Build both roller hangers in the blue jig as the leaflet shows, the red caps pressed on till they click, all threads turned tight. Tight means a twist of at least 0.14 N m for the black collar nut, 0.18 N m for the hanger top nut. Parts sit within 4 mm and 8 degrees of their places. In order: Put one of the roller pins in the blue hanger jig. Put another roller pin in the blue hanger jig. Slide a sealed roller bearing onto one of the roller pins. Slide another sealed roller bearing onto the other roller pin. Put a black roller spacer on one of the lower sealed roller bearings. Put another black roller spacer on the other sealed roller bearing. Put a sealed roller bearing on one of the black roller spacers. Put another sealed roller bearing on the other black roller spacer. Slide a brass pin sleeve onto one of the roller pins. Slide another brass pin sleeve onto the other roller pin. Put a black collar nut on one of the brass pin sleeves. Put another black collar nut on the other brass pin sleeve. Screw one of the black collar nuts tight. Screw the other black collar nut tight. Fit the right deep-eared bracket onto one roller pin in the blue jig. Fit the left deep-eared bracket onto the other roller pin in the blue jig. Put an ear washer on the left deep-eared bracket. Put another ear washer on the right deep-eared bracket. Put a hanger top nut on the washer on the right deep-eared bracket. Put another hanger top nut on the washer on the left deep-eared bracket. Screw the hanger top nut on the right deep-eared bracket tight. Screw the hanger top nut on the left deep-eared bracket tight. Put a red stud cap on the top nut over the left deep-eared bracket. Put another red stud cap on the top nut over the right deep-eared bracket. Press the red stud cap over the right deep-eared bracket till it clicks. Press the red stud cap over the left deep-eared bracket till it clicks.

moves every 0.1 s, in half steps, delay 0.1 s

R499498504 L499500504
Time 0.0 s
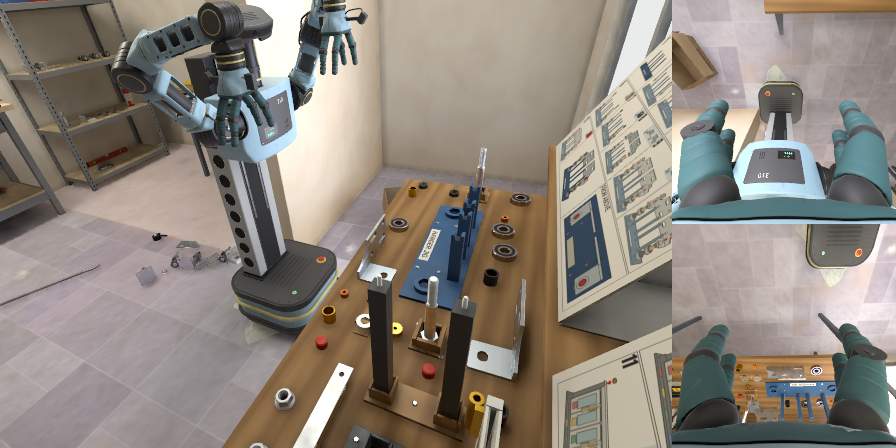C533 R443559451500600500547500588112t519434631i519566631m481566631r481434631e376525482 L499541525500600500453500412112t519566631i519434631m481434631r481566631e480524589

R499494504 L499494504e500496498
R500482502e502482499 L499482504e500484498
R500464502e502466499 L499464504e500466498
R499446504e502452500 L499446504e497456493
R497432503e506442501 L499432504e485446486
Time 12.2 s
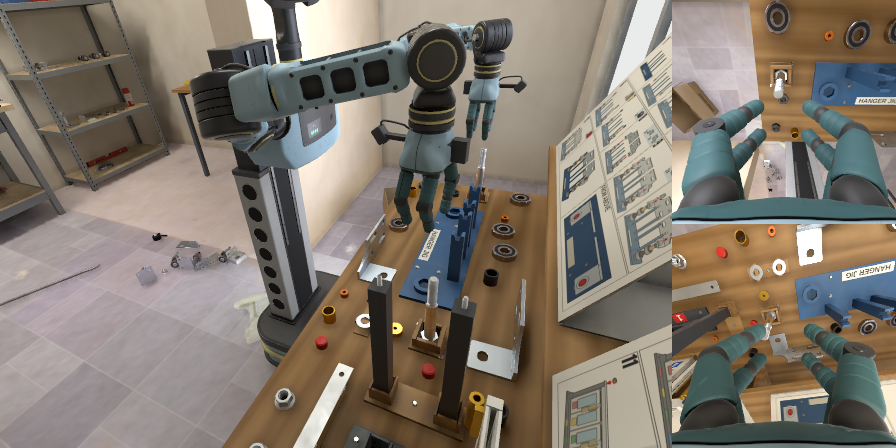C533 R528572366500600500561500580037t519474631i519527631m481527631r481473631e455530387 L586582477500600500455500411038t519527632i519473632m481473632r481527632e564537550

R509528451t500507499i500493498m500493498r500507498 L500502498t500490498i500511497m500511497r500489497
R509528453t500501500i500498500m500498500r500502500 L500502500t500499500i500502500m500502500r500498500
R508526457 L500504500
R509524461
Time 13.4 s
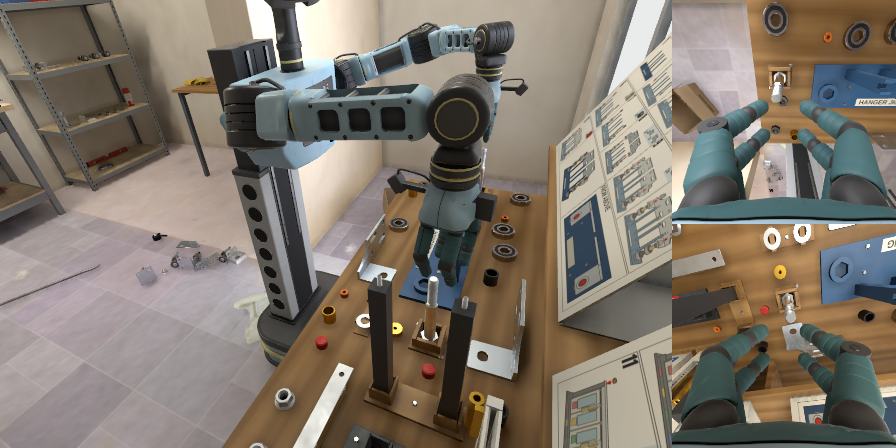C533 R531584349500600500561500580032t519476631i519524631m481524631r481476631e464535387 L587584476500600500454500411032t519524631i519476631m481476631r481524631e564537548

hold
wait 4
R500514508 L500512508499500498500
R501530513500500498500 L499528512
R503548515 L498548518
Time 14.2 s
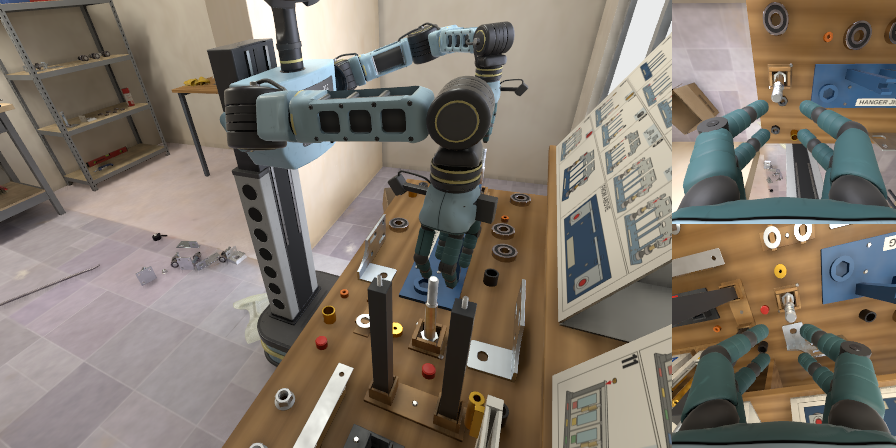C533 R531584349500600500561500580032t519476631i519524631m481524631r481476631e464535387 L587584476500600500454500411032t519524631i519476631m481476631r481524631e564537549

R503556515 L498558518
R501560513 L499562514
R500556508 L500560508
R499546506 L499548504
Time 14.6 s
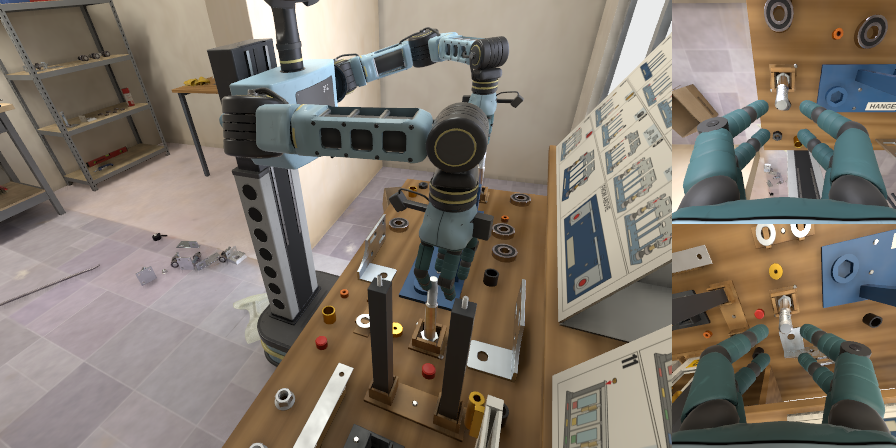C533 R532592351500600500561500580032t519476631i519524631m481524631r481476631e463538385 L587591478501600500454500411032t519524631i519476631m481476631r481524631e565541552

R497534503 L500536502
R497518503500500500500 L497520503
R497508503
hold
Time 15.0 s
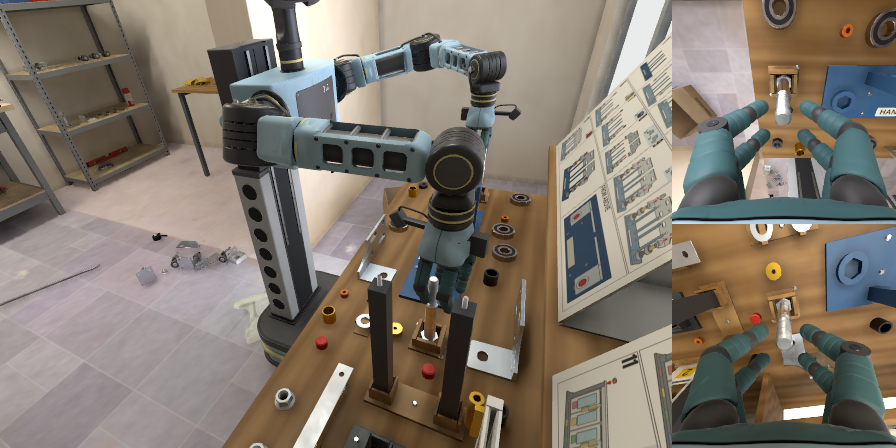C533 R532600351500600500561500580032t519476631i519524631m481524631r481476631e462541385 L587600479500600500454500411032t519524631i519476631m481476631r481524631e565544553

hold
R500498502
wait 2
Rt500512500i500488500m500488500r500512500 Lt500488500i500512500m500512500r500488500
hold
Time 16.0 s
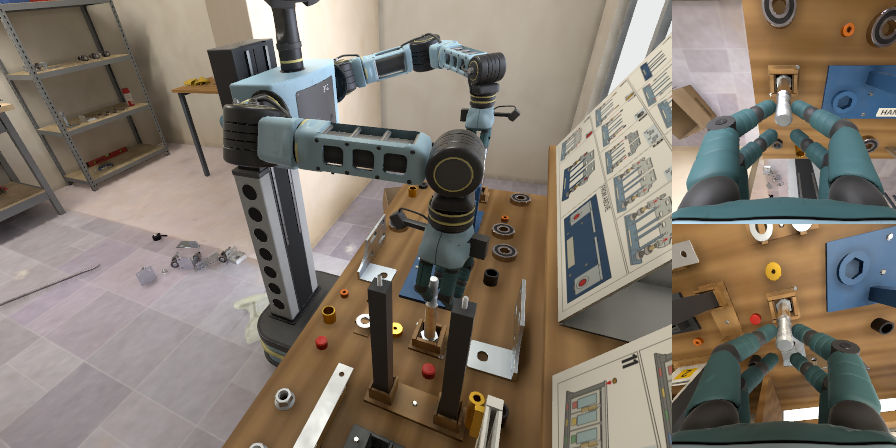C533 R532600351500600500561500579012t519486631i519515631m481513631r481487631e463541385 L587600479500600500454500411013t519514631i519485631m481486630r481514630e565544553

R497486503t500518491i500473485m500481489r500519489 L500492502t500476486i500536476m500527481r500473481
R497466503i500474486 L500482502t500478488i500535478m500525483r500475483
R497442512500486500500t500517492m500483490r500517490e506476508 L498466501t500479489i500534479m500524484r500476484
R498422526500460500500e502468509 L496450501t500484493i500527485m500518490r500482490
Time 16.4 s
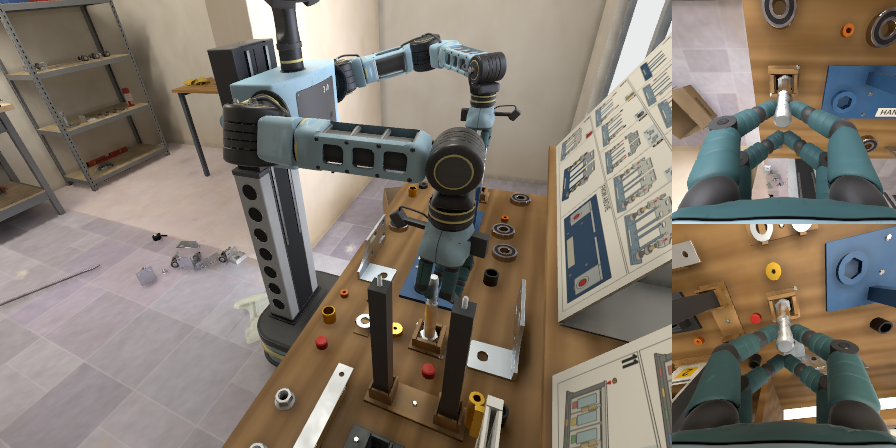C533 R532598351500600500561500579009t519488630i519513631m481505628r481495628e462540385 L587599479500600500454500411009t519512629i519487630m481495627r481505627e565544553

R501420548500428500500i500475487m500483491r500517491e494468509 L484444488t500490497i500519492m500509496r500491496
R501434568500402500500t500516493e489476504 L466450470t500489496i500519491m500510495r500490495
R502456581500386500500e485484501 L446468449t500486494i500522489m500513493r500487493
R501474584500378500500e486490499 L431484433500498500500t500484493i500524488m500516492r500484492
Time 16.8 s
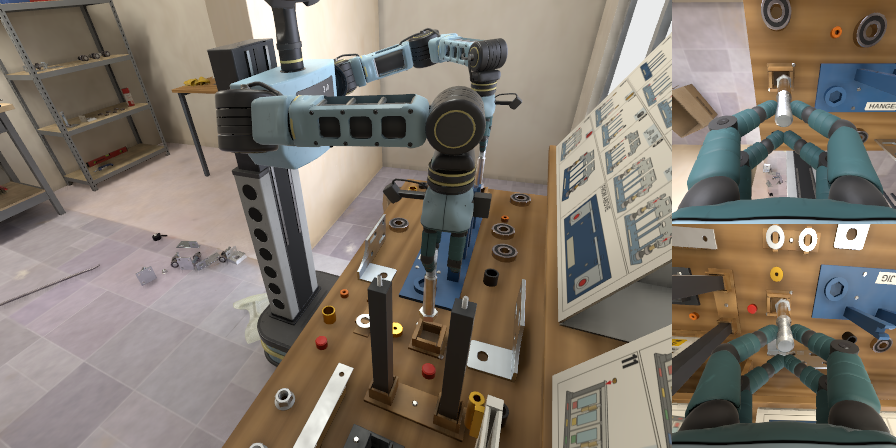C533 R533588356501600500539500592009t519488630i519513631m481505628r481495628e461535386 L586592477501600500454500411010t519513630i519487630m481494628r481506628e565540551

R501488586500374500500 L427496426t500483492i500526486m500517490r500483490
R501494584500372500500i500476488m500485491r500515491 L426504428t500482491i500528484m500519488r500481488
R503498587500372500500t500515493 L433508435
R502504589500372500500m500485492r500515492 L441508443498500501500t500483492i500527485m500518489r500482489
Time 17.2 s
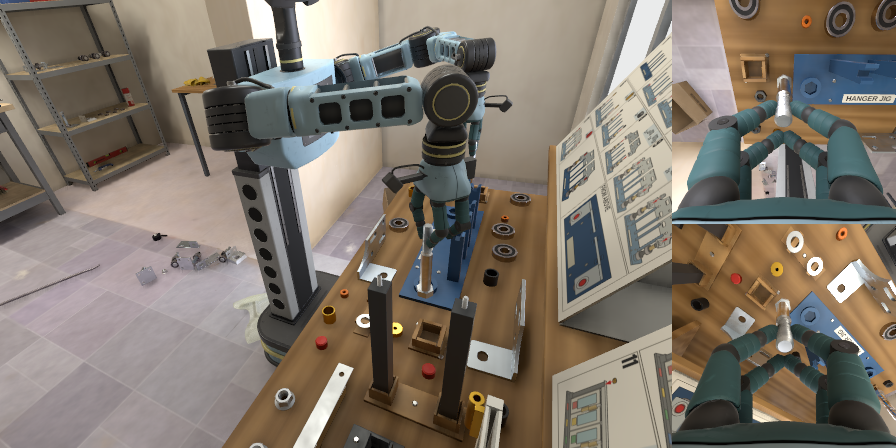C533 R533584369500600500472500596009t519488630i519513631m481505628r481495628e458534385 L575590467501600500455501411009t519512630i519487630m481495628r481505628e563539541

R502512589500378500500t500515494i500477489 L453508456
R501522584500386500500e504502501 L464508467
R502532572500404500500 L476506480
R500538551500424500500 L486502491
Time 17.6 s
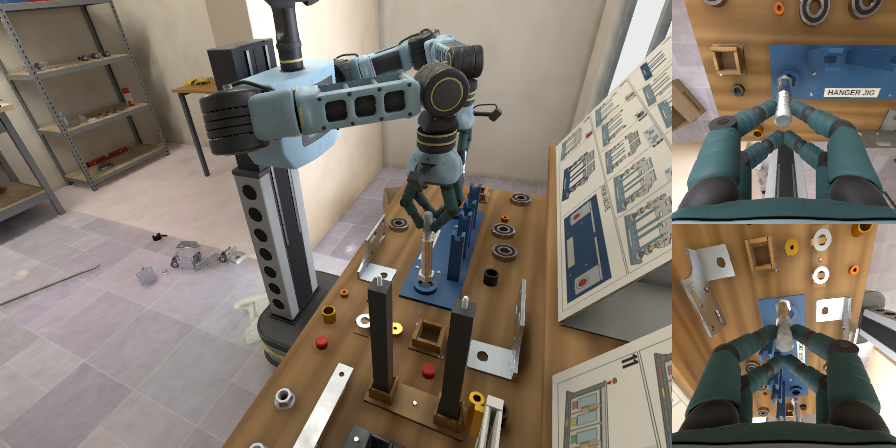C533 R534586384500600500412501548009t519488630i519513631m481505628r481495628e457535385 L566592457500600500455500411009t519512630i519487630m481495628r481505628e561539534

R499534533502450500500t500514494i500478489m500487493r500513493
R498522516502472500500t500513494
Ri500479490m500488494r500512494
hold
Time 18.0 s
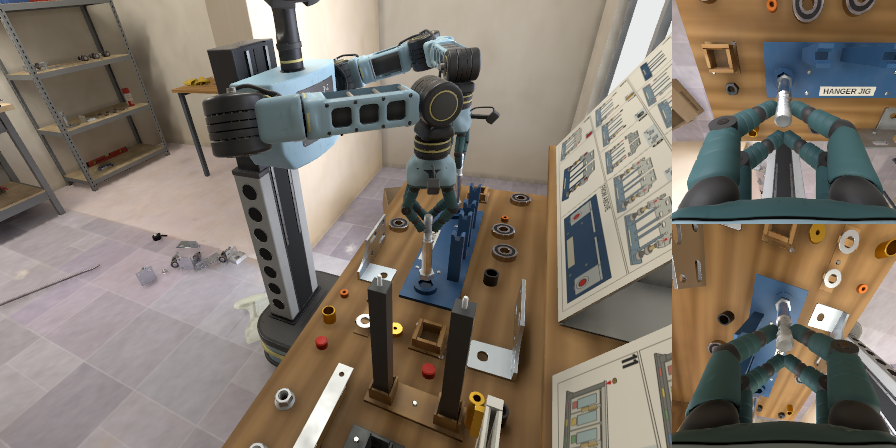C533 R534592391500600500401500515009t519488630i519513631m481505628r481495628e458536385 L564592455500600500455500411009t519512630i519487630m481495628r481505628e561539532

Rt500513495
hold
hold
Rt500512495i500480491m500489494r500511494
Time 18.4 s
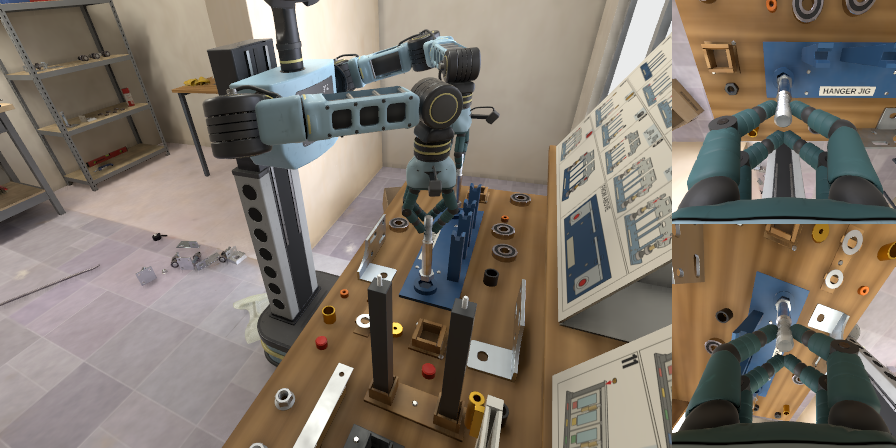C533 R535592391500600501401500513009t519488631i519513631m481506628r481494628e458537385 L564592455500600499455499411009t519512630i519487630m481495628r481505628e561539532

Ri500481491
Rm500490495r500510495
hold
Rt500511495i500482492
L500500502
R500506502500500502500 L500506502502504499500
R501514502501502502500 L500512502505506497500
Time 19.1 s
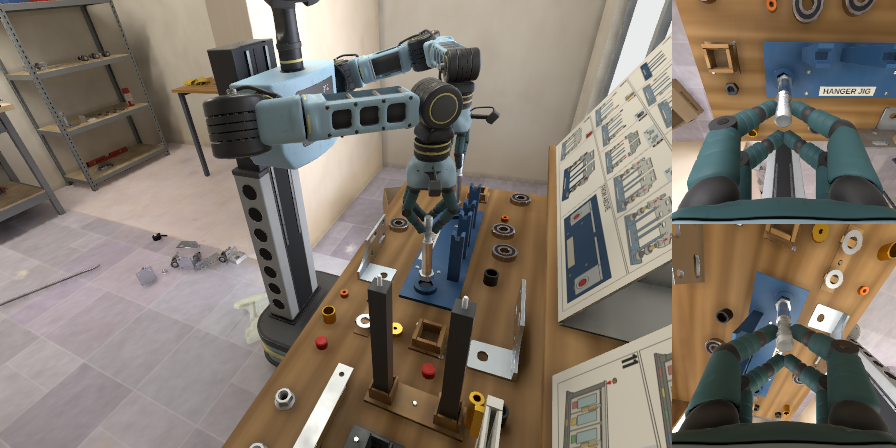C533 R534592391500600501401500514010t519488631i519513631m481506628r481494628e458537385 L564592455500600499455499411009t519512630i519487630m481495628r481505628e561540532

R502520500t500512495i500481491m500489494r500511494 L498518501505506497500
R500520502 L498522501
R500518502 L497522503
R497518503 L499520504
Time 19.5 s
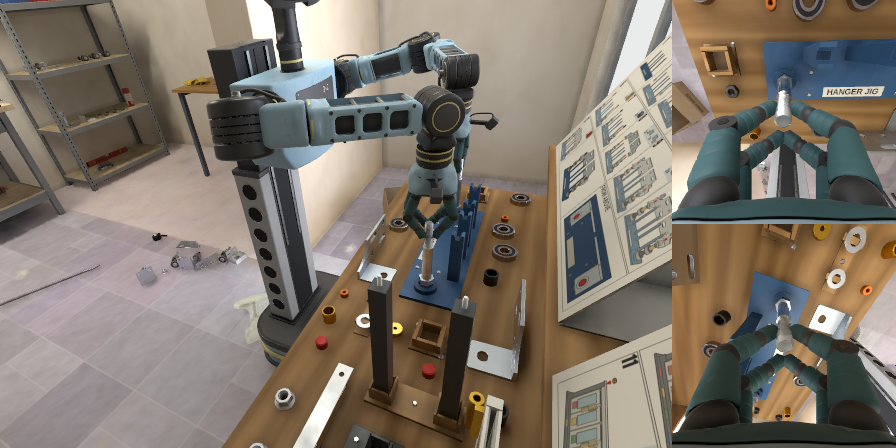C533 R535596390499600501401499514009t519488631i519513631m481506628r481494628e459538385 L564595455501600502452502412009t519512630i519487630m481495628r481505628e560540531

R499516504 L499518504
R499516504 L499516504
R500510502 L500512502
hold
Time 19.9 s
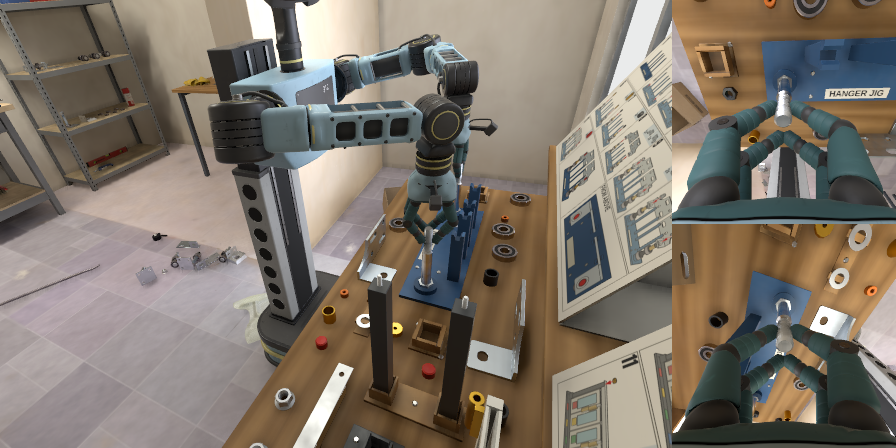C533 R535599391499600501401499514009t519488631i519513631m481506628r481494628e459539384 L564599455501600502452502412009t519512630i519487630m481495628r481505628e561542531

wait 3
Rt500506498i500490496m500494497r500506497 L497500503t500492497i500514494m500509496r500491496
Rt500499500i500499500m500501500r500500501 Lt500499500i500499500m500499500r500500501
Rt500498500i500502500m500502500r500498500 L499500504t500502500i500498500m500498500r500502500
Rt500496500i500504500m500504500r500496500 Lt500504500i500496500m500496500r500504500
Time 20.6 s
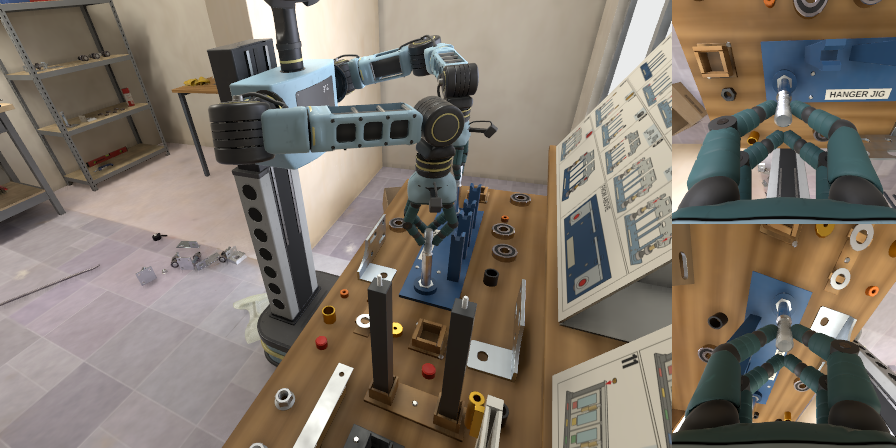C533 R535599390499600501401499514011t519487631i519514631m481506628r481494629e459539384 L564599455501600502452502412011t519513630i519486631m481494628r481506628e561542531

Rt500491500i500509500m500511501r500489501 Lt500511500i500491500m500488501r500512501
Ri500509500m500512502r500487502 Lt500523500i500477499m500474502r500526502
Rt500495500i500505500m500511502r500489502 Lt500523500i500477500m500471502r500529502
R498496501m500507501r500493501 L498496501t500516500r500523501
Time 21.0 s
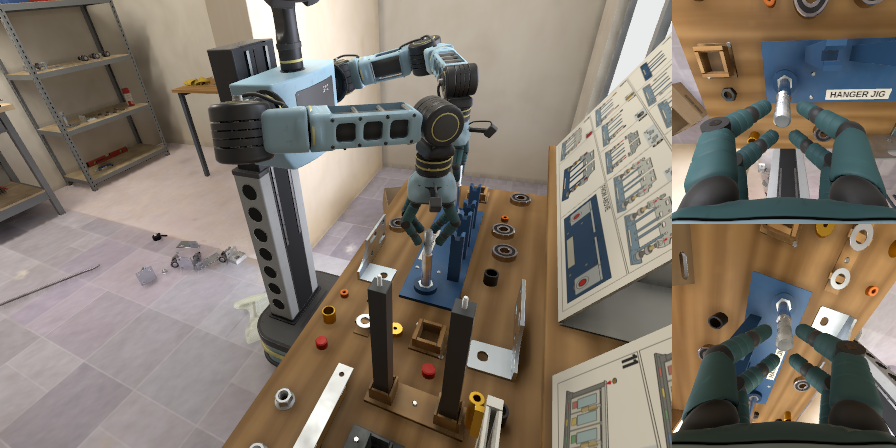C533 R535599391499600501401499514023t519480631i519520631m481513629r481487629e459539384 L564599455501600502452502412025t519521631i519479631m481486629r481513629e561542531

R497484503r500496501 L498478501i500492500m500487500
R499466504500498500500m500503501 L501456504m500494500
R500444510494494501500r500498500 L515432508497504495500e493466511
R502432519487488501500 L537418517491508486500
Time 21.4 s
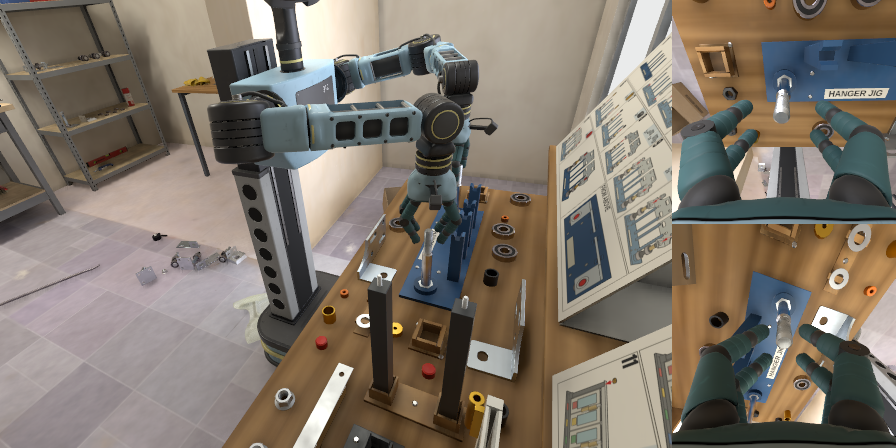C533 R535598390499600501401499514030t519477631i519523631m481522631r481479631e459538384 L564598455501600502452502412065t519540631i519460631m481461630r481539631e561541531

R503446548467472501500 L576428528482512471500
R508472574447456500500 L612452540471518456500
R510498591430442494500e544454533 L636480550462524444500
R509514594425436489500 L648504553455528436500
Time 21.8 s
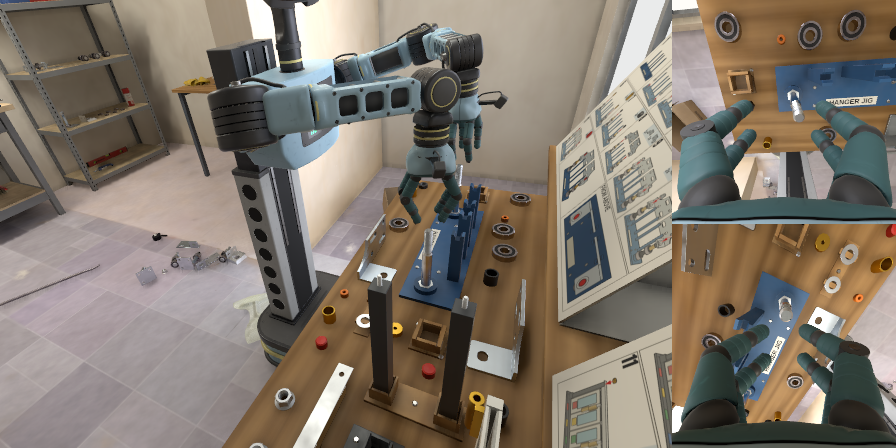C533 R535589396499599486400500501030t519477631i519523631m481523631r481477631e461533387 L575586458514599493447501415065t519541631i519459631m481460631r481540631e561536539

R506524592423432480500 L640538551449528435500
R501528586426434475500 L623572545447528436500
R500530580434438473500 L590602535451526444500
R501528574447446471500 L558618526457524453500
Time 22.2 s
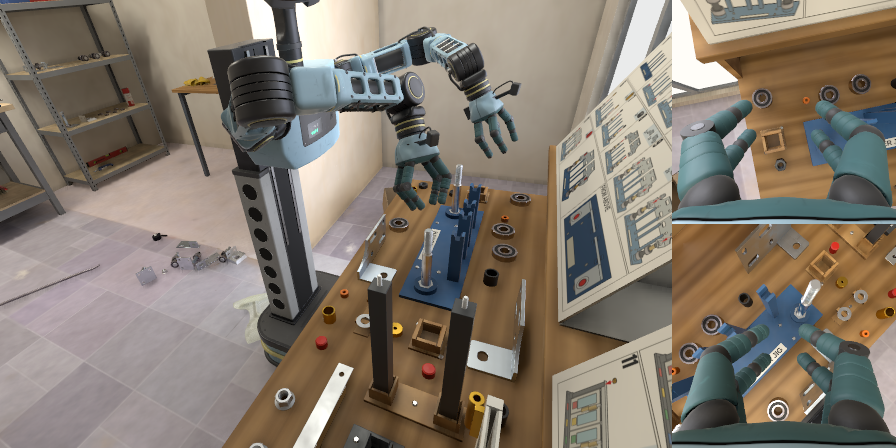C533 R538592409519583448406500465030t519477631i519523631m481523631r481477631e469527392 L599590465543583464436500424065t519541631i519459631m481460631r481540631e565541560

R502524564460458476500 L527608516469518466500
R500518551473468482500 L506586510478512479500
R499512533484482488500 L497554503
R498506516 L496526501493504494500
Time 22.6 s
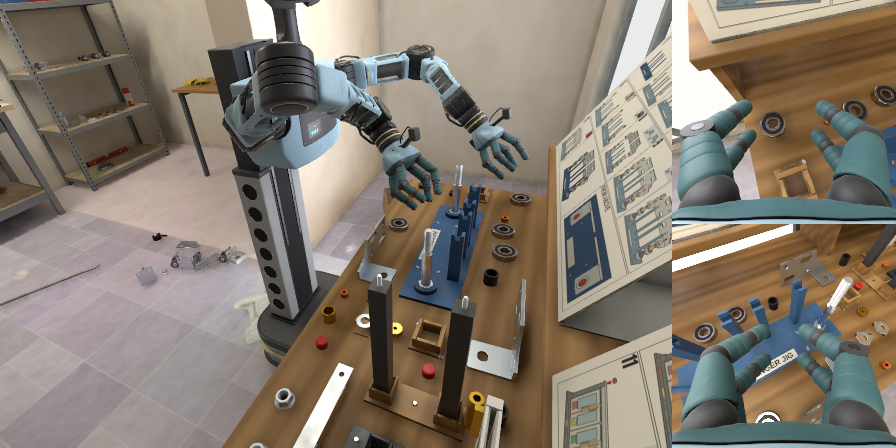C533 R539595419543565437417499444030t519477631i519523631m481523631r481477631e478525398 L608605467554564445428501430065t519541631i519459631m481460631r481540631e564554572

hold
hold
hold
hold
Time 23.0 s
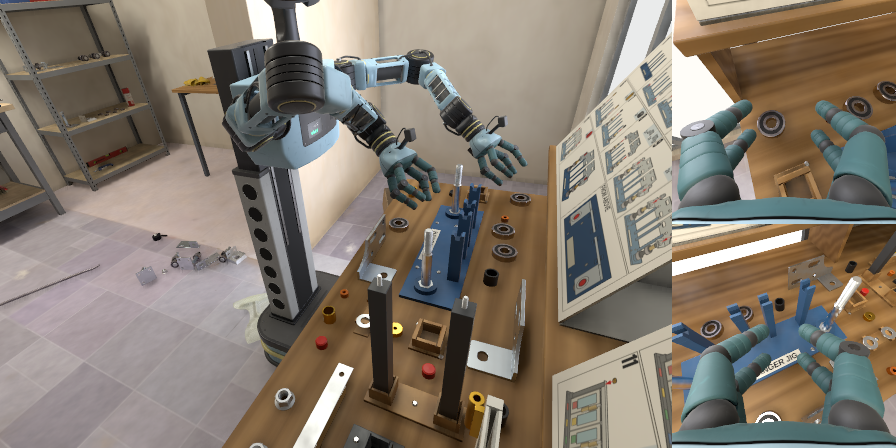C533 R539596422549560436421499439030t519477631i519523631m481523631r481477631e480525400 L607610468554560441427500432065t519541631i519459631m481460631r481540631e564557573

hold
L496500499
R497500497
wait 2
L498498500
hold
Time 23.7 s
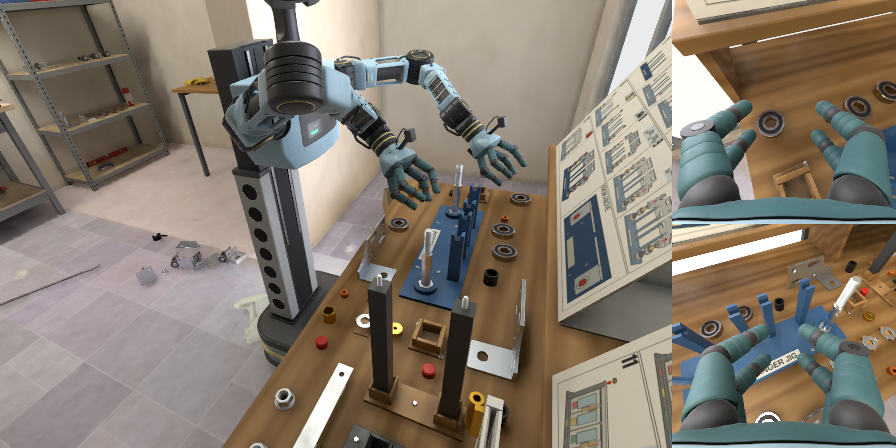C533 R539596422548560436421499439030t519477631i519523631m481523631r481477631e480525399 L607610467554560441427500432065t519541631i519459631m481460631r481540631e564557573

L498498500
hold
B495500500
B483501501
B468501502
B459502503
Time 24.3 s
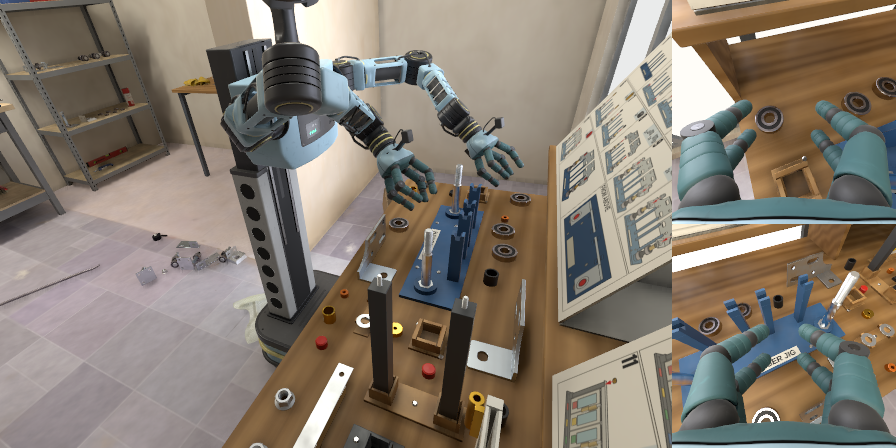C533 R536597423548560437421499439030t519477631i519523631m481523631r481477631e477525401 L604611469554561442427500432065t519541631i519459631m481460631r481540631e561557574

B461502503
B473501502
hold
hold
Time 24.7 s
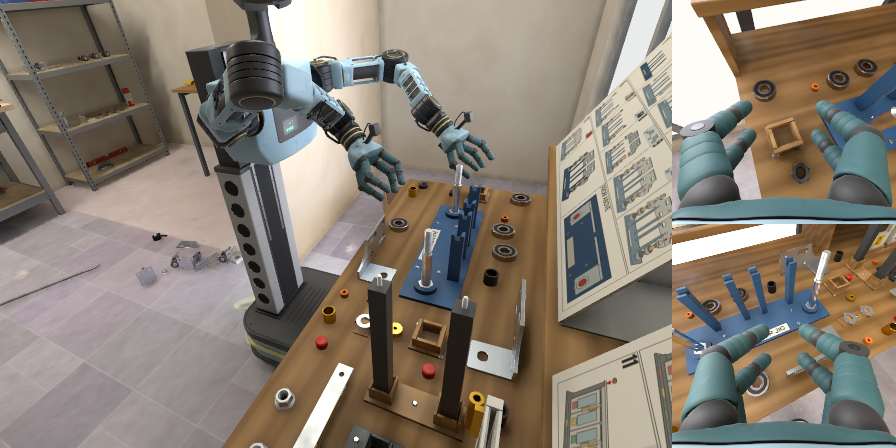C533 R522595433549559436421500438030t519477631i519523631m481523631r481477631e464525409 L589608479555559442427500431065t519541631i519459631m481460631r481540631e547557583

hold
hold
hold
hold
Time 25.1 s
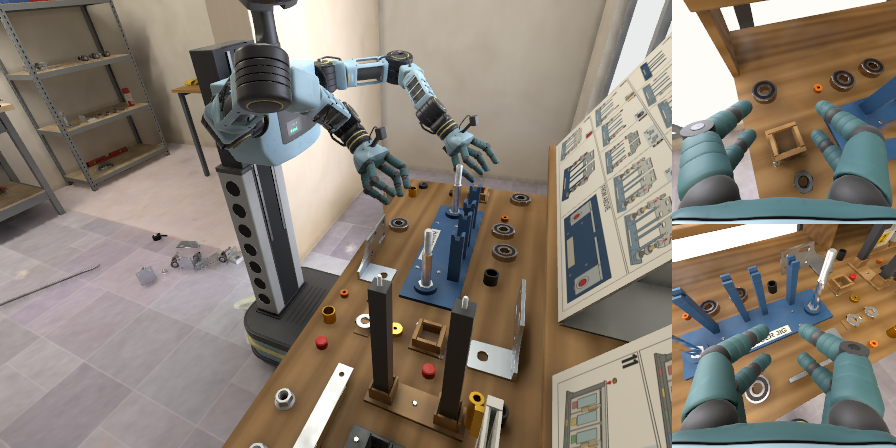C533 R524596431549560437421499439030t519477631i519523631m481523631r481477631e465525408 L592610477555560442427500431065t519541631i519459631m481460631r481540631e547557582

hold
hold
hold
hold
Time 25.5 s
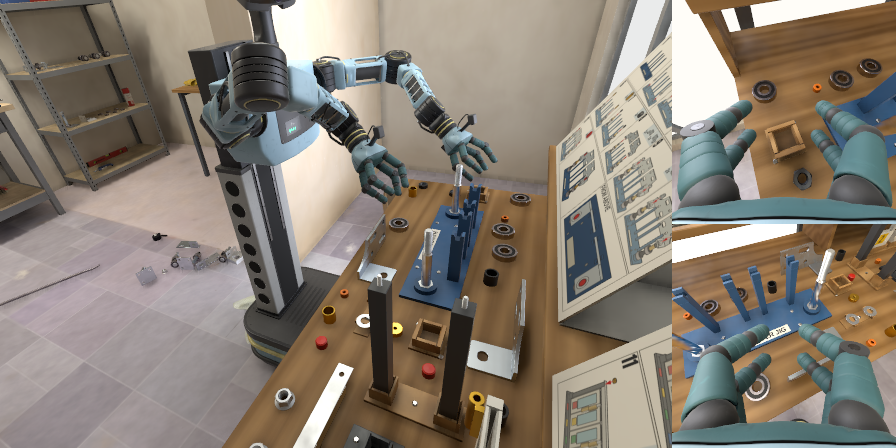C533 R524596431549560437421499438030t519477631i519523631m481523631r481477631e464525409 L591610478555560442427500431065t519541631i519459631m481460631r481540631e547557583

hold
hold
hold
R507504516t500497500i500502500m500502500r500498500 L516502491
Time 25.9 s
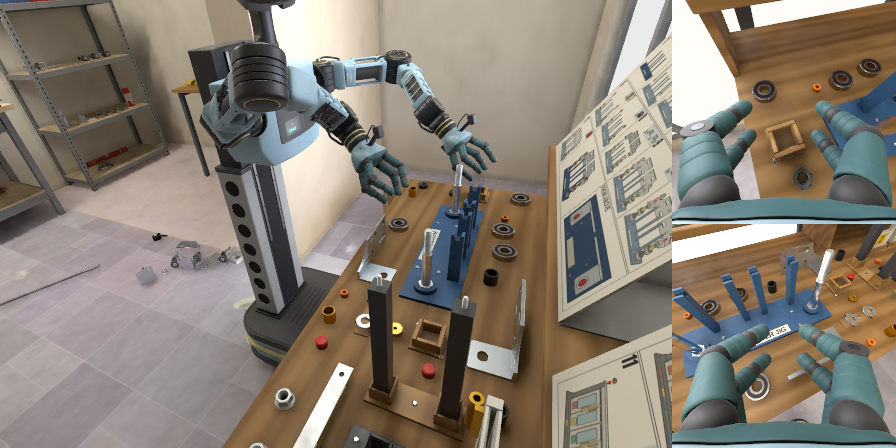C533 R524596432549560437421499438030t519477631i519523631m481523631r481477631e464525409 L591610478555560442427500431065t519541631i519459631m481460631r481540631e547557583

R515510534t500486500i500514500m500514500r500486500 L537504480
R526528557t500482500i500518500m500518500r500482500 L567508466
R533548569 L591512453
R529572562 L607518447
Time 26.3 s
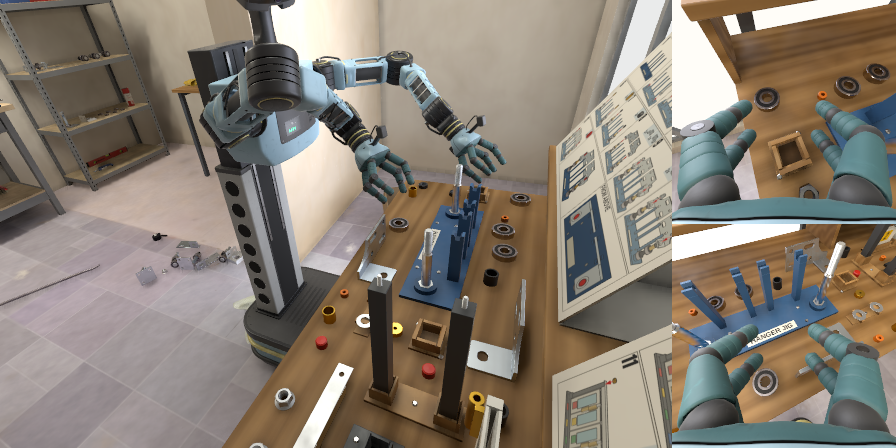C533 R526598436549560436421499439051t519466631i519533632m481533632r481467631e470526412 L596610475555560442427500431065t519541631i519459631m481460631r481540631e548558579

R520588546502498499500 L607520445
R508586527 L588520455e506508405
R501568513e531540524 L563518467
R497542505 L535510481
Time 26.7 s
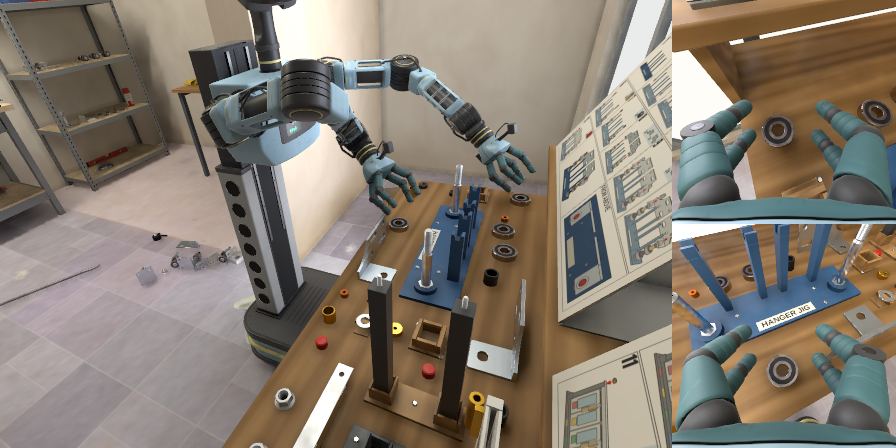C533 R531612444549560437421500439066t519459631i519541631m481541631r481459631e481534420 L615615465554561442427500432065t519541631i519459631m481460631r481540631e550559564

hold
hold
L500500500
hold
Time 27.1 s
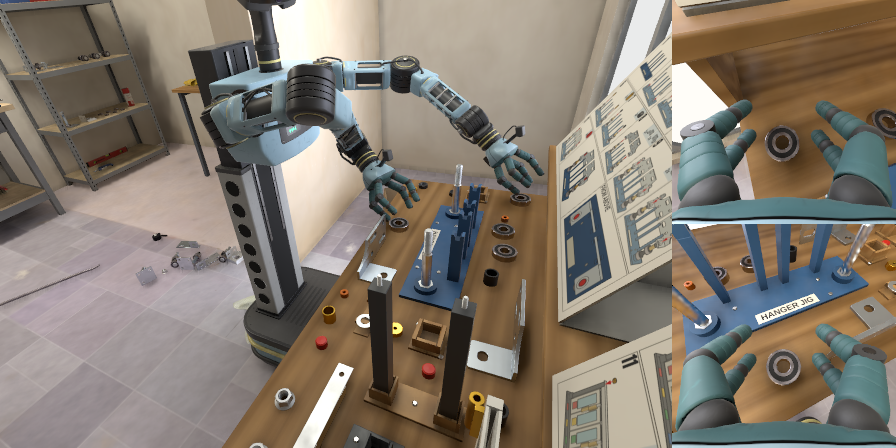C533 R530616445550560437421500438066t519459631i519541631m481541631r481459631e483537422 L618616464555560442427500431065t519541631i519459631m481460631r481540631e550559559

hold
hold
R500514502 L497514503500502500500
R500528502 L497528503
R500542502 L497542503
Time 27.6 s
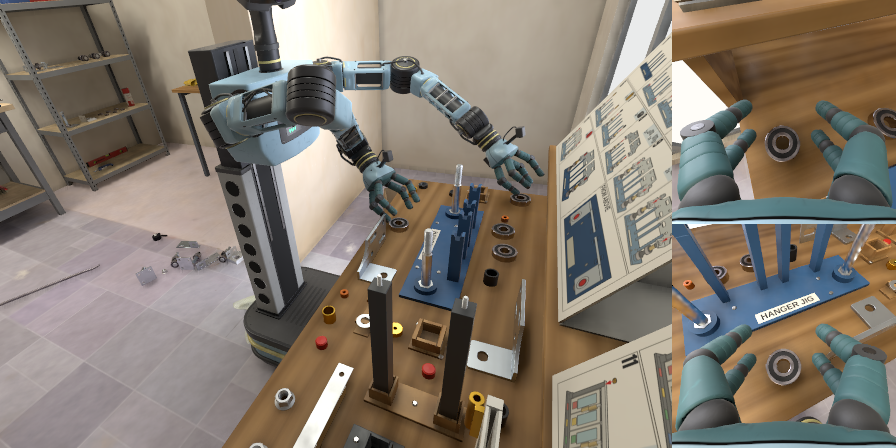C533 R530617445550560437421500438066t519459631i519541631m481541631r481459631e484537422 L618617464555560442427500432065t519541631i519459631m481460631r481540631e550560558

R500546502 L497548503
R498542501500500500500 L497542503
R496532499 L496532501
L498518501
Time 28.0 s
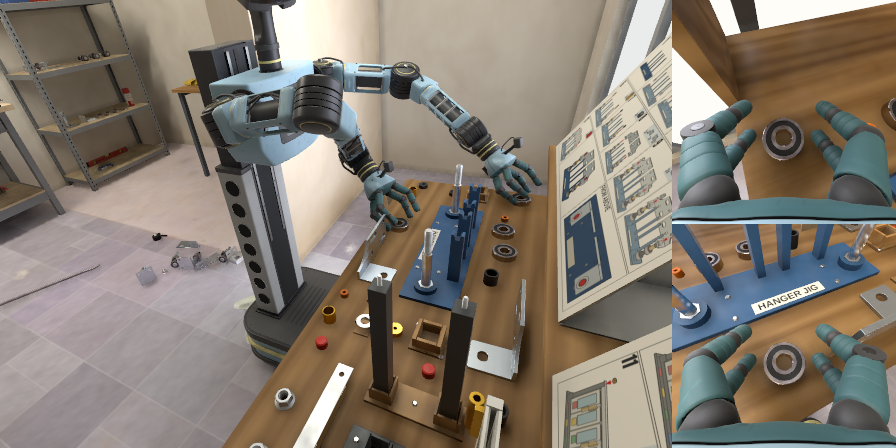C533 R531624445549560437421500438066t519459631i519541631m481541631r481459631e486542423 L618624464554560441427500432065t519541631i519459631m481460631r481540631e549564557

R498508500
hold
hold
hold
Rt500506500i500494500m500495500r500506500 Lt500494500i500506500m500506500r500495500
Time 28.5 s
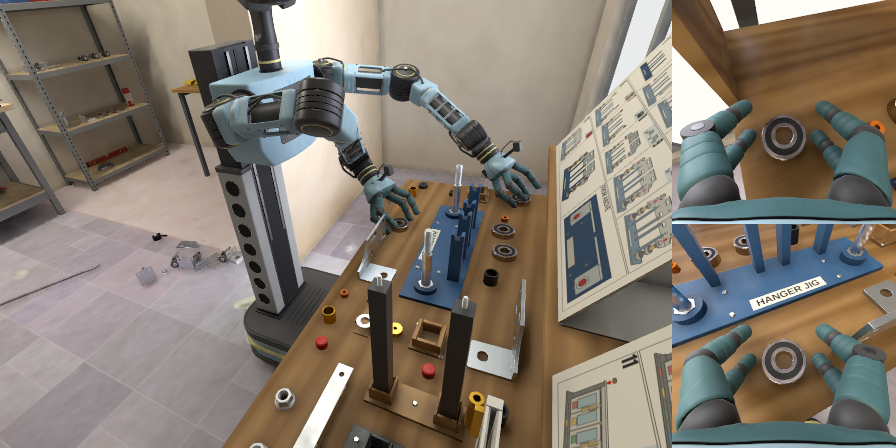C533 R531626445549560437421500438066t519459631i519541631m481541631r481459631e487544424 L618626464554560441427500432065t519541631i519459631m481460631r481540631e549565557

Rt500503500i500496500m500496500r500505500 Lt500489500i500511500
Rt500513499i500481498m500481498r500520498 Lt500495500i500506500r500495500
Rt500505500i500495500m500495500r500505500 Lt500495500i500505500m500505500r500495500
Rt500505500i500495500m500495500r500500501 Li500504500m500505500r500495500
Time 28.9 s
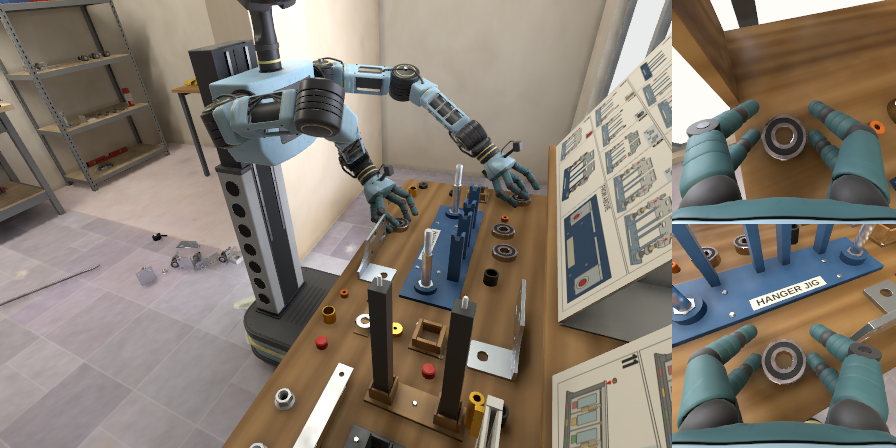C533 R531626445549560437421500438047t519467631i519531631m481533631r481468631e487544424 L618626464554560441427500432050t519533631i519466631m481465631r481536631e549565557

Rt500506499i500490498m500486498r500513498 Lr500495500
Rt500516496i500475492m500472492r500527492 Lt500495499i500508499m500507499r500492499
Rt500517495i500474491m500470490r500531490 Lt500490498i500516496m500516497r500483497
R498494501t500495502i500509502m500499500r500502500 L496494501t500487497i500520494m500522495r500478495
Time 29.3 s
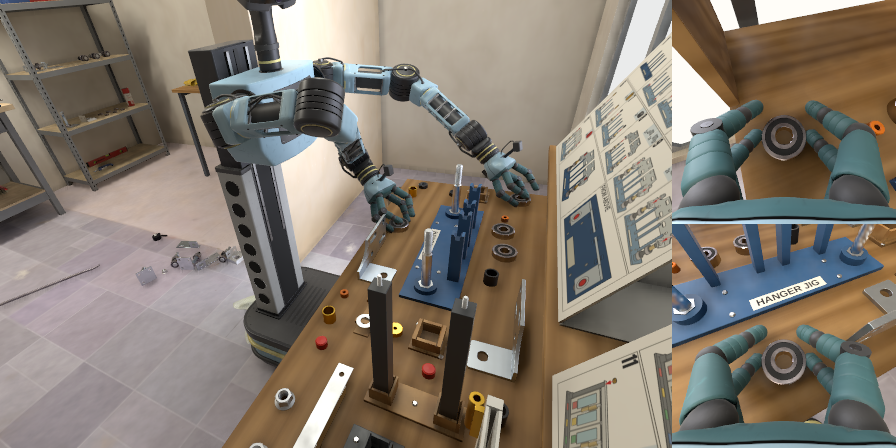C533 R531626445549560437421500438029t519475630i519521629m481531631r481468631e487544424 L618626464554560441427500432043t519530631i519471631m481468631r481533631e549565557

R498474501i500519505 L496476501t500504501i500495501m500502500r500498500
R498446501t500488503 L496452501m500502501
R498408500m500497500r500503500 L489418504r500498500
R498374500m500496499r500504500 L480388508m500504500r500496500
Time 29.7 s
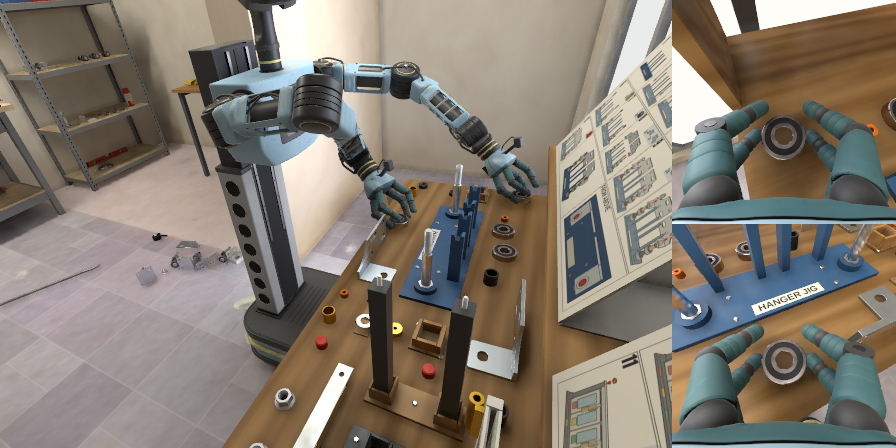C533 R531623445549560437421500438038t519472631i519526630m481533632r481468631e486542423 L618623464554560441427500432034t519527630i519477630m481467631r481532631e549563558

R500346492 L466364513
R499332477500498500500m500495499r500505499 L454348514m500505499r500495500e497420551
R502336445500484500500m500495499 L437344508500506500500m500506499
R504350413500464500500m500494499r500506499 L420350498500514500500r500495500
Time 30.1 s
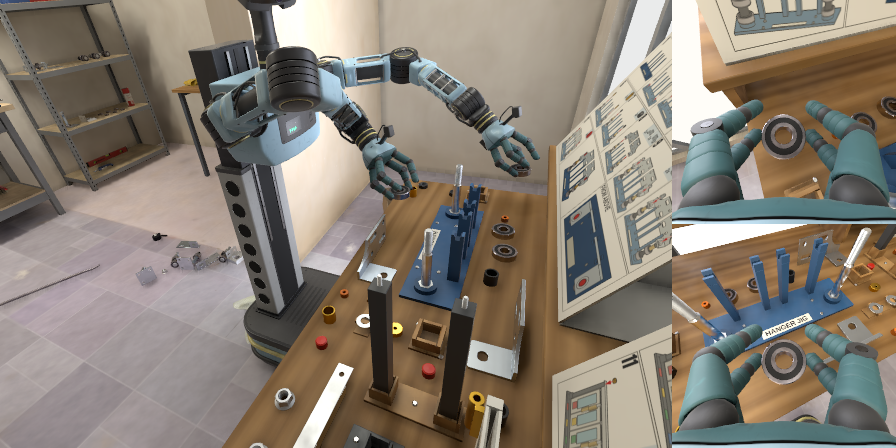C533 R531601444549561438422500438043t519470631i519530631m481532631r481468632e477529418 L615604466555560441427500432044t519530631i519471631m481467632r481532631e550553565

R504384376500434500500r500506499 L399372483502526500500m500506499r500494499
R505420353500408500500m500494499r500507499 L385398471502538500500m500507499
R505454353499398498500m500493499 L383432463502542500500r500493499
R504476367499400494500 L393462459500542502500r500493499
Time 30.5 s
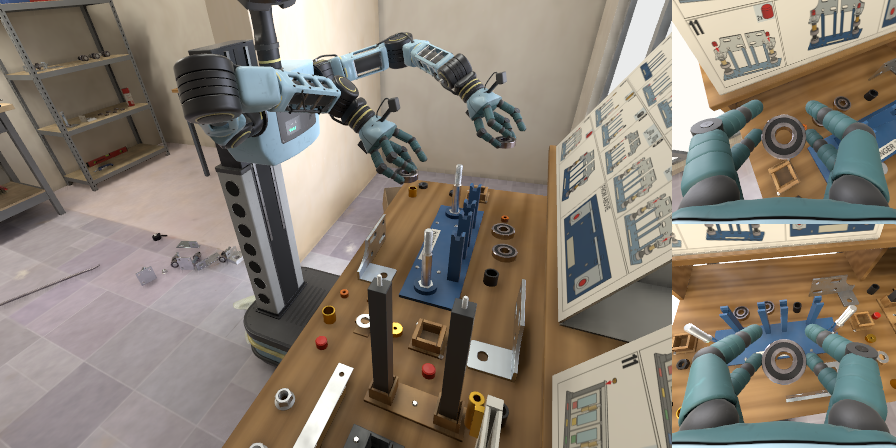C533 R533580427564563456444500417043t519470631i519530631m481532631r481468631e445526399 L600582465548560436420500441044t519530631i519470631m481468631r481532632e548543572

R505490380499408494500r500508499 L402484461500540502500m500508499
R509498383499414494500m500492499 L408498462500536502500r500492499
R512506378499418494500e462558495 L409510460500534502500
R513510372500422492500r500509498e506540493 L407516458500532500500m500509499r500491499
